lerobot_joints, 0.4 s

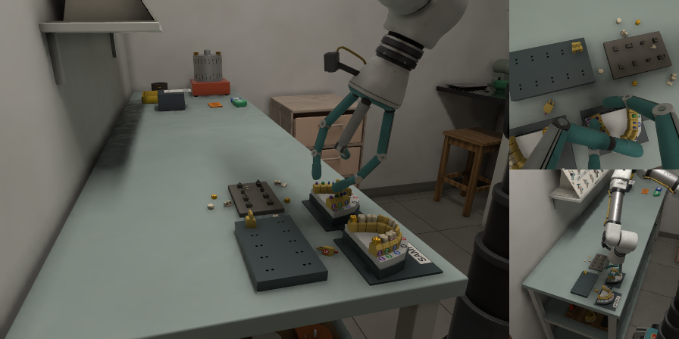R joints 115 6 -124 120 -104 67 65, 407 0 83, 39 -12 -91, -61 -78 -15, 50, tips 0 53 154, 18 10 200, -17 10 200. Torso joints 403. Base. Camera 606 518 311, -15 -92 -36, -99 16 -1
{"j1.pos": 115.5, "j2.pos": 5.7, "j3.pos": -124.3, "j4.pos": 120.2, "j5.pos": -103.9, "j6.pos": 66.7, "j7.pos": 65.4, "grip.pos": 28, "thumb_x.pos": 0.0, "thumb_y.pos": 53.3, "thumb_z.pos": 154.0, "index_x.pos": 17.5, "index_y.pos": 10.2, "index_z.pos": 199.9, "middle_x.pos": -17.5, "middle_y.pos": 10.3, "middle_z.pos": 199.6, "t1.pos": 402.7, "forward.pos": 0.0, "left.pos": 0.0, "turn_left.pos": 0.0}

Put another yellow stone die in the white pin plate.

{"j1.pos": 113.4, "j2.pos": 3.2, "j3.pos": -123.7, "j4.pos": 108.9, "j5.pos": -92.0, "j6.pos": 62.2, "j7.pos": 0.6, "grip.pos": 29, "thumb_x.pos": 0.0, "thumb_y.pos": 53.8, "thumb_z.pos": 153.6, "index_x.pos": 18.0, "index_y.pos": 9.5, "index_z.pos": 199.2, "middle_x.pos": -17.0, "middle_y.pos": 10.4, "middle_z.pos": 199.7, "t1.pos": 402.4, "forward.pos": 0.0, "left.pos": -0.1, "turn_left.pos": 0.0}
